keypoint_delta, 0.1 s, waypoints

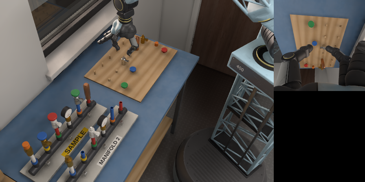R -45 942 1098, -5 100 3, -87 -6 48, 42, tips 0 -34 176, 30 122 160, 0 31 178, -30 124 157. Base. Camera 1154, 2 75 66, 100 -2 0

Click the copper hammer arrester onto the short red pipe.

R526508576490501505498499500t500500500i500504496m500500500r500500501 B500500499
